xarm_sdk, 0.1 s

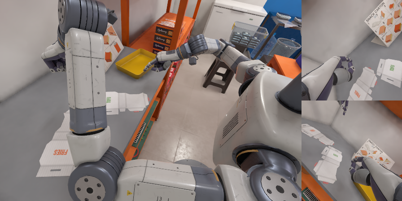R 481 -171 153, 24 9 -97, 90 35 26, 0, tips 33 78 94, 29 110 121, 5 40 64, -10 37 59, -22 37 54. L 626 167 282, 1 0 -100, -100 1 -1, 0, tips 33 -78 95, 28 -110 121, 6 -41 64, -10 -37 59, -22 -37 55. Base. Camera 282 397 579, 24 -65 -72, -88 -45 11
right.set_servo_cartesian([480.7, -171.4, 152.7, 165.0, 0.1, 111.0])
right.set_gripper_position(0)
right.move_thumb(32.7, 77.7, 94.1)
right.move_index(28.5, 109.9, 121.4)
right.move_middle(5.1, 40.5, 64.1)
right.move_ring(-9.8, 37.2, 59.0)
right.move_little(-22.1, 37.5, 54.2)
left.set_servo_cartesian([626.3, 166.8, 281.7, -179.5, 0.0, -90.5])
left.set_gripper_position(0)
left.move_thumb(32.9, -77.9, 94.8)
left.move_index(28.5, -110.3, 121.2)
left.move_middle(5.7, -40.6, 64.3)
left.move_ring(-9.6, -37.4, 59.0)
left.move_little(-22.2, -37.3, 54.5)
base.move(0.0, 0.0, 0.0)

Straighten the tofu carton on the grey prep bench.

right.set_servo_cartesian([480.9, -169.0, 118.4, 165.0, 0.1, 110.8])
right.move_thumb(32.7, 77.6, 94.1)
right.move_index(28.6, 109.7, 121.4)
right.move_middle(5.1, 40.5, 64.0)
right.move_ring(-9.8, 37.3, 58.9)
right.move_little(-21.7, 38.0, 54.2)
left.set_servo_cartesian([628.8, 161.5, 244.3, -177.7, -0.1, -92.8])
left.move_thumb(33.3, -78.2, 95.0)
left.move_middle(5.7, -40.6, 64.2)
left.move_ring(-9.6, -37.5, 58.9)
left.move_little(-22.1, -37.5, 54.7)
